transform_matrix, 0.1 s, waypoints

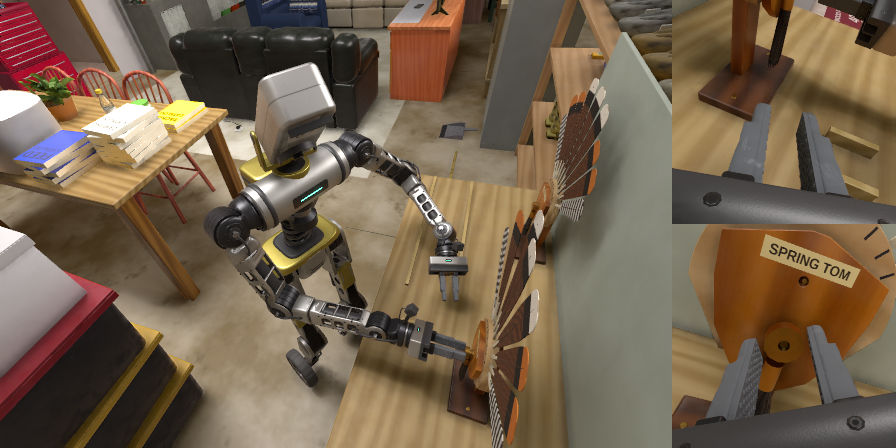R 583 40 191, 90 44 0, 38 -75 54, 36. L 464 186 133, 62 -70 -34, -75 -66 0, 22. Base. Camera 686 -357 1015, -57 42 -71, 67 73 -10
right matrix: -0.238 0.376 0.896 0.583 0.484 -0.754 0.445 0.040 0.842 0.539 -0.003 0.191; gripper: 0.036
left matrix: 0.227 -0.747 0.625 0.464 -0.256 -0.664 -0.702 0.186 0.940 -0.001 -0.342 0.133; gripper: 0.022
base: 0.000 0.000 0.000

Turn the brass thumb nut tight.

right matrix: -0.373 0.243 0.896 0.582 0.747 -0.494 0.445 0.039 0.550 0.835 0.003 0.190
left matrix: 0.228 -0.747 0.624 0.465 -0.256 -0.665 -0.702 0.185 0.940 0.000 -0.342 0.134
